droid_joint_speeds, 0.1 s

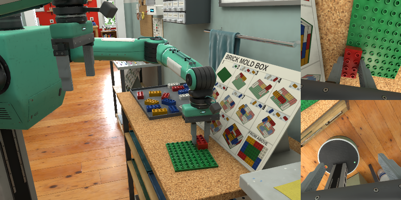R joints 128 58 -94 128 -56 100 -108, 382 -241 306, 0 0 -100, 0 -100 0, 110. L joints 86 15 -94 77 87 -85 -10, 653 14 28, 1 0 -100, -96 -29 -1, 30. Torso joints 542. Base. Camera 649 -786 451, -18 92 -33, 98 18 -5

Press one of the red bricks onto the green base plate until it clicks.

[0.00, 0.00, 0.00, 0.00, 0.00, 0.00, 0.00, 0.00, 0.00, 0.00, 0.00, -0.02, 0.00, 0.00, -0.01, 0.60, 0.000, 0.000, 0.000, 0.00]
